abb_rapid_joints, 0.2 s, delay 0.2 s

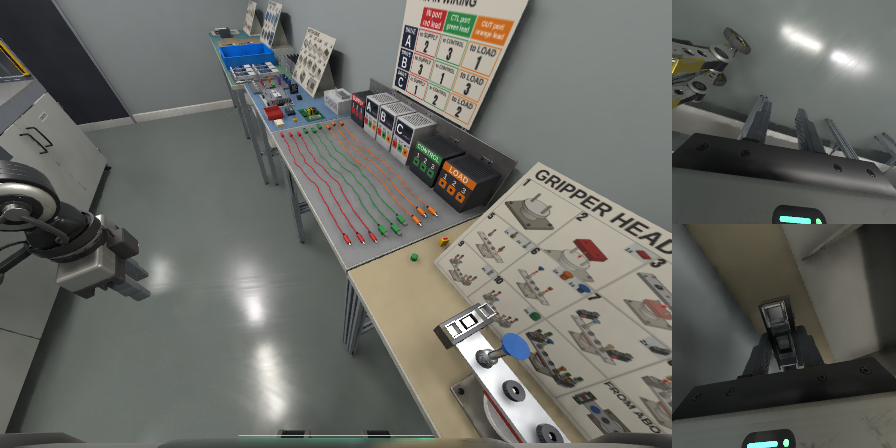R joints -24 120 -31 87 -46 45 145, 295 -592 955, -4 -1 -100, -18 98 -1, 36. L joints 89 90 -99 130 -97 82 163, 301 350 990, 0 0 -100, 84 54 0, 34. Torso joints 490. Base. Head 0 49. Camera 118 0 1360, 66 0 -75, 0 -100 0
T_ROB_R: MoveAbsJ [-24.3,119.9,-30.5,86.8,-46.0,44.8,145.2], vmax, fine, tool0;
T_ROB_R: g_MoveTo 35.6;
T_ROB_L: MoveAbsJ [89.1,90.0,-99.2,129.8,-96.6,82.0,163.2], vmax, fine, tool0;
T_ROB_L: g_MoveTo 34.1;
Set_torso [489.8];
Set_base [0.0,0.0,0.0];
Set_head [0.0,48.8];

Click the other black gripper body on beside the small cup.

T_ROB_R: MoveAbsJ [-13.7,122.4,-35.8,88.3,-46.1,50.0,132.4], vmax, fine, tool0;
T_ROB_R: g_MoveTo 0.2;
T_ROB_L: MoveAbsJ [89.1,90.0,-99.2,129.8,-96.6,81.9,163.1], vmax, fine, tool0;
Set_head [0.0,48.7];
